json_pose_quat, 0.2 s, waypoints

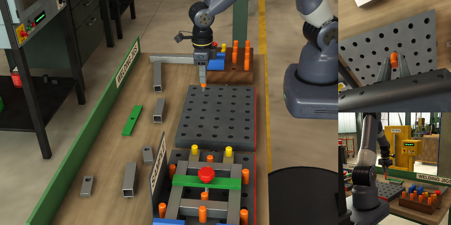R 458 147 148, -1 -1 -100, -1 -100 1, 18. Base. Camera 315 1428 842, 17 -82 -54, -98 -17 -6
{"arm": {"position": [0.458, 0.147, 0.148], "rotation": [0.003, 1.000, -0.004, -0.003], "gripper": 0.018}, "base": [0.000, 0.000, 0.000]}

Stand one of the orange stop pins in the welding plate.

{"arm": {"position": [0.492, 0.244, 0.138], "rotation": [0.000, 1.000, 0.000, 0.000], "gripper": 0.009}, "base": [0.000, 0.000, -0.001]}
